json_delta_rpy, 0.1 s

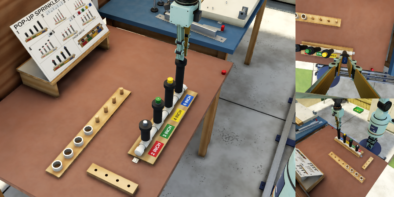R 668 -255 269, 0 0 -100, 0 -100 0, 21. Camera 251 834 1109, 34 -64 -69, -88 -47 0

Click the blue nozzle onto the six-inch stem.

{"arm": {"grip": 0.07}}
